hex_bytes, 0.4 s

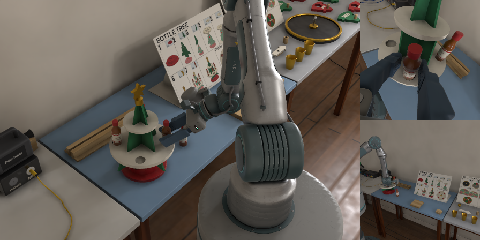R -50 934 1044, -83 56 -1, 0 1 100, 42. Base. Camera 1074, 0 65 76, 100 0 0

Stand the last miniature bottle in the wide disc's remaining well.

7EC81F4C58008008006B2800800800
